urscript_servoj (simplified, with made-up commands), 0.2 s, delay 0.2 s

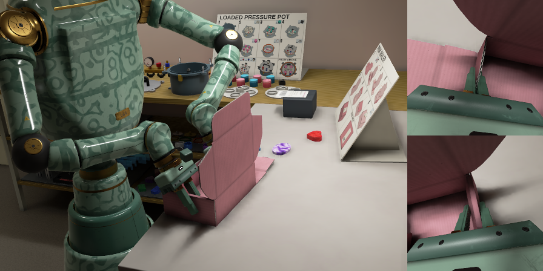R joints 38 29 -67 100 39 -86 89, 473 -117 820, 51 4 -86, 5 -100 -2, 22. L joints 69 24 -113 96 46 -77 125, 467 107 798, 53 2 -85, 4 -100 0, 2. Torso joints 382. Base. Camera 1154 -1006 1480, -54 75 -38, 83 55 -8
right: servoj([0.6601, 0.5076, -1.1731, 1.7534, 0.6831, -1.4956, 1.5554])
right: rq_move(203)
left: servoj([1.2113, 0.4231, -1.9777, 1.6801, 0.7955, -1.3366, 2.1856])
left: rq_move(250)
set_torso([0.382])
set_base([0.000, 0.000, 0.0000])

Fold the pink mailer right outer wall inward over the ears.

right: servoj([0.6636, 0.4924, -1.1750, 1.7303, 0.6937, -1.5199, 1.5526])
right: rq_move(160)
left: servoj([1.1947, 0.4120, -1.9868, 1.6402, 0.7761, -1.2905, 2.1661])
left: rq_move(255)
set_torso([0.381])
set_base([0.000, 0.000, 0.0005])
